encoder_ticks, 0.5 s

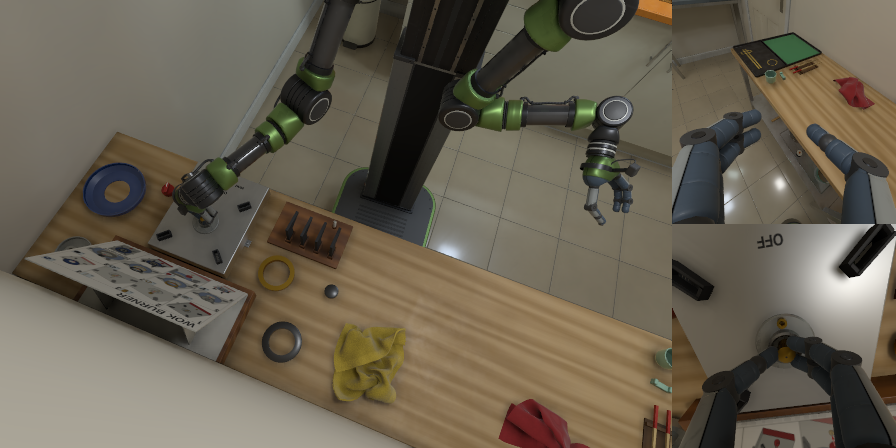R joints 26 18 70 -37 -75 -105, 518 -508 89, 1 2 -100, 10 100 2, 9, tips 0 -13 145, 12 12 146, -12 14 146. L joints 94 -26 137 65 -99 43, 240 516 310, 53 63 -57, 76 -65 0, 50, tips 0 34 145, 12 -33 147, -12 -33 147. Torso joints 814. Base. Camera 864 -29 1190, -38 -9 -92, -32 95 4
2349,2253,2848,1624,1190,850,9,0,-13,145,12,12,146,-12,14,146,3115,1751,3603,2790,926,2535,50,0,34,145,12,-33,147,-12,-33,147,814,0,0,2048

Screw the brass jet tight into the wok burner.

2371,2453,2524,1771,803,1613,0,0,3,137,12,0,141,-12,2,141,3112,1750,3604,2789,929,2536,50,0,34,145,12,-33,146,-12,-33,146,814,0,0,2048
